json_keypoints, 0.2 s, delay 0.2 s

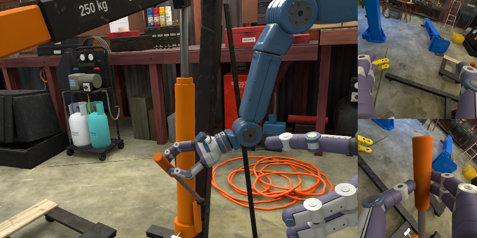R 748 -210 874, 92 -3 -38, 20 -81 55, 19, tips 0 -10 142, 12 27 148, -12 26 148. L 625 230 1068, 93 -28 -24, -25 -96 17, 126, tips 0 75 145, 12 -74 147, -12 -74 147. Camera 768 521 1241, -7 -95 -29, -99 9 -7
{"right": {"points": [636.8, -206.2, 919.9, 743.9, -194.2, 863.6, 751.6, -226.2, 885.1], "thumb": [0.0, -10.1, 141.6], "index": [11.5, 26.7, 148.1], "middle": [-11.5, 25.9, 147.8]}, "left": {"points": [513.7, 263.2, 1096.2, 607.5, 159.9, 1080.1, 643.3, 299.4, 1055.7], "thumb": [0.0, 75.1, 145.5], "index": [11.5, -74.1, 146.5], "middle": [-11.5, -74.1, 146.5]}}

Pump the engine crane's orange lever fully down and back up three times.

{"right": {"points": [590.0, -280.1, 952.9, 705.2, -263.9, 920.9, 708.2, -286.7, 929.7], "thumb": [0.0, 2.9, 135.3], "index": [11.5, 1.9, 139.1], "middle": [-11.5, 2.2, 138.8]}, "left": {"points": [515.0, 264.5, 1095.3, 608.6, 161.0, 1079.1, 644.5, 300.5, 1054.5]}}
